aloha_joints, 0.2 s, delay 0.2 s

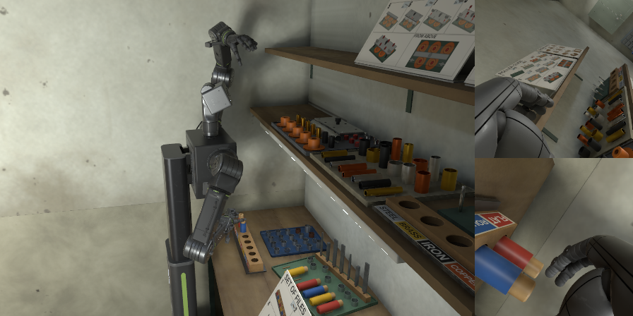R joints -29 18 -57 114 -10 -3 -89, 199 121 931, 91 37 -20, -38 93 -1, 44, tips 13 11 105, 21 68 106, 5 67 105, -8 35 49, -19 34 44. L joints 156 21 -63 81 124 -65 25, 179 -82 1701, 30 -53 -80, -18 79 -59, 81, tips 13 10 103, 18 -89 104, 3 -90 105, -11 -90 102, -24 -88 86. Torso joints 850. Base. Camera -227 -1563 1816, 23 92 -32, 97 -25 -2
[2.731, 0.370, -1.092, 1.409, 2.169, -1.128, 0.431, 1.00, 0.013, 0.010, 0.103, 0.018, -0.089, 0.104, 0.003, -0.090, 0.105, -0.011, -0.090, 0.102, -0.024, -0.088, 0.086, -0.509, 0.317, -0.994, 1.987, -0.167, -0.045, -1.554, 0.54, 0.013, 0.011, 0.105, 0.021, 0.068, 0.106, 0.005, 0.067, 0.105, -0.008, 0.035, 0.049, -0.019, 0.034, 0.044, 0.850, 0.000, 0.000, 0.000]

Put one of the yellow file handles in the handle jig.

[2.732, 0.369, -1.092, 1.406, 2.170, -1.130, 0.429, 1.00, 0.013, 0.010, 0.103, 0.018, -0.089, 0.104, 0.003, -0.090, 0.105, -0.011, -0.090, 0.102, -0.024, -0.088, 0.086, -0.410, 0.533, -0.959, 2.269, 0.122, -0.442, -1.425, 0.58, 0.013, 0.009, 0.105, 0.021, 0.069, 0.106, 0.005, 0.068, 0.105, -0.008, 0.033, 0.055, -0.018, 0.033, 0.050, 0.850, 0.000, 0.000, 0.000]
